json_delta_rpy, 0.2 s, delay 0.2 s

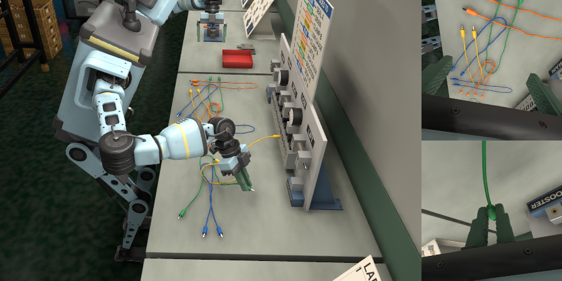R 525 -504 95, 42 -26 -87, 53 85 0, 12. L 411 340 239, 0 -35 -94, 100 1 -1, 110. Base. Camera 395 -1349 912, 1 80 -60, 100 0 2

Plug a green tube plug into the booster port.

{"right": {"position": {"x": 35.0, "y": 6.2, "z": -5.8}, "rotation": {"roll": -0.1, "pitch": 0.3, "yaw": 8.3}, "grip": 0.00}}
